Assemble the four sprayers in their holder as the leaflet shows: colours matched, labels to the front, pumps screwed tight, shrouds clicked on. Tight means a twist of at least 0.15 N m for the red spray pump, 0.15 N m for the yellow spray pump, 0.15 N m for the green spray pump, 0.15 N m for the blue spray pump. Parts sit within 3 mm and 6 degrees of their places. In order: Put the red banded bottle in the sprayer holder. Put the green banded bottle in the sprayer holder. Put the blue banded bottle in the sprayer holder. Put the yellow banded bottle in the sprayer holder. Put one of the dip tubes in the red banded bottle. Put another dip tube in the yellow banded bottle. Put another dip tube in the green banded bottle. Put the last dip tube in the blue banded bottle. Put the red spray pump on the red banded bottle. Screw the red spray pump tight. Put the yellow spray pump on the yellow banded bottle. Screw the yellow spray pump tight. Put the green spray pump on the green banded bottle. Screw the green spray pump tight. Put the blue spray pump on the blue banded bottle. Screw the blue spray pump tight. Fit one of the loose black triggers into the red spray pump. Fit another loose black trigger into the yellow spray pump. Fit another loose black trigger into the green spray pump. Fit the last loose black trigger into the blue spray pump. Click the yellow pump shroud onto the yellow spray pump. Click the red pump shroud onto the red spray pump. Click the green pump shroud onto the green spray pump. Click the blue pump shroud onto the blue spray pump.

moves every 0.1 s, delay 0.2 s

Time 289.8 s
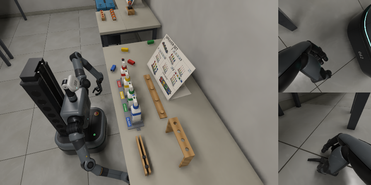C550 R508922332552581527532511406023t517519624i526574625m506544575r487540567e400835356 L370875567428554457439421504028t517476623i526431624m506431624r487460567e346753576

R500503499
R500503500
hold
R499501500
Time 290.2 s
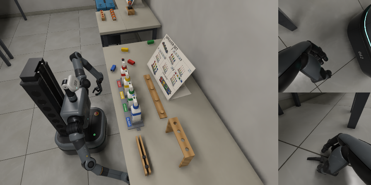C550 R508924332552581527532511406023t517519624i526574625m506544575r487540567e401836357 L370875567428554457439421504028t517476623i526431624m506431624r487460567e346753576

hold
hold
Rt500504500i500496500
Rt500506500i499494500
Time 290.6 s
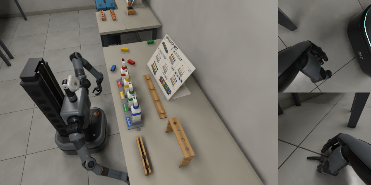C550 R508925332552581527532511406023t517519624i526574625m506544575r487540567e401836358 L370875567428554457439421504028t517476623i526431624m506431624r487460567e346753576

Rt500506500i499494500
Rt500505500i499494500
Rt500505500i499494500
Rt500505500i500494500
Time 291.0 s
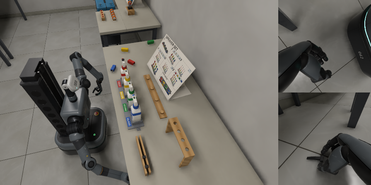C550 R508925333552581527532511406015t517524624i525568625m506544575r487540567e401836358 L370875567428554457439421504028t517476623i526431624m506431624r487460567e346753576

Rt500505500i499493500
Rt500505500i499493500
Rt500503500
Rt501506498i500494497m500500499r500500499
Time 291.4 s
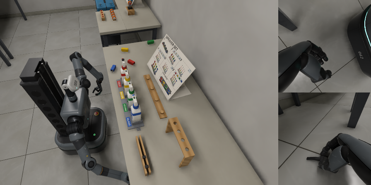C550 R508925333552581527532511406006t517529624i525561626m506544575r487540567e401836358 L370875567428554457439421504028t517476623i526431624m506431624r487460567e346753576

Rt501511496i499490495m500500497r500500497
Rt502515495i499487494
Rt502514496m500500497r500500497
Rm500500497r500500497
